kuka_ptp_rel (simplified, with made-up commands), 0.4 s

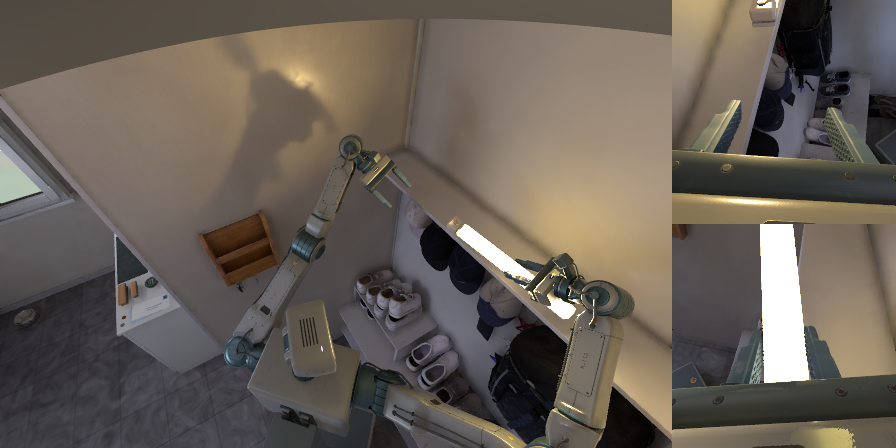R joints 31 124 83 -18 83 -60, 386 -514 1735, 60 60 -53, 79 -54 28, 37. L joints 119 -20 30 -109 112 -69, 549 -168 1794, -19 -76 -62, -73 53 -44, 80. Torso joints 930. Camera -187 -228 2445, 64 24 -73, 29 -96 -6

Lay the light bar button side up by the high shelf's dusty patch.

R: PTP_REL {A1 -3.92, A2 -1.54, A3 -13.67, A4 -5.07, A5 9.25, A6 -2.75}
R: GRIP(26.9)
L: PTP_REL {A1 -0.27, A2 0.19, A3 0.55, A4 0.14, A5 0.22, A6 0.24}
